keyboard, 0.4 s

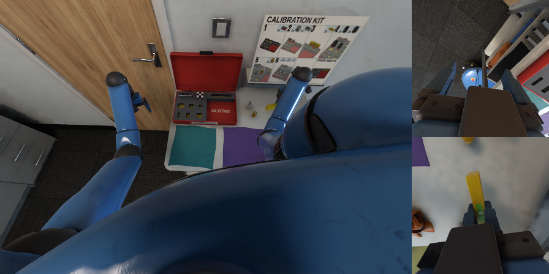R 423 677 506, 3 100 7, -16 -6 99, 19. L -363 659 443, 0 100 0, 93 0 38, 94. Base. Head -22 66. Camera 775, 0 91 41, 100 0 0

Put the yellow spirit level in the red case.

R> a81 r5 w11 i2 e3 x8
